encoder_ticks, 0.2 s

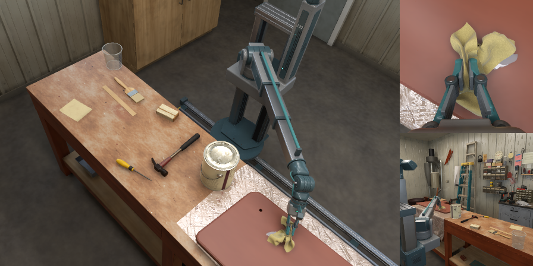R joints -49 94 230 230 -12 -58 -160, 768 767 963, 51 33 -80, 54 -84 0, 7. Torso joints 591. Base. Camera 1581 803 2383, -50 -37 -78, -68 72 9
1490,3117,230,230,1917,1384,223,7,591,0,0,2048

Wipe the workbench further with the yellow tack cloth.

1515,3117,228,228,1918,1385,221,5,591,0,0,2048
